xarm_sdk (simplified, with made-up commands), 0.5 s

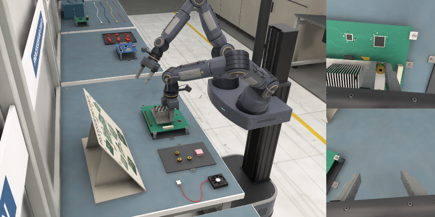R 544 -237 116, 60 22 -77, 34 -94 0, 78. L 500 122 67, 0 0 -100, 7 100 0, 17. Base. Camera 957 1341 908, -28 -81 -52, -95 32 0
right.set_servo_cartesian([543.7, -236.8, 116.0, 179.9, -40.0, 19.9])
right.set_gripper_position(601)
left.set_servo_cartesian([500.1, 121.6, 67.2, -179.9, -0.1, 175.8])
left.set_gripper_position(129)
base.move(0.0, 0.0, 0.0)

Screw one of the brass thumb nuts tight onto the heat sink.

right.set_servo_cartesian([543.9, -236.8, 115.8, 179.9, -39.9, 19.9])
left.set_servo_cartesian([500.7, 122.1, 66.7, -179.9, -0.1, 176.1])
left.set_gripper_position(249)
base.move(0.0, 0.1, 0.0)
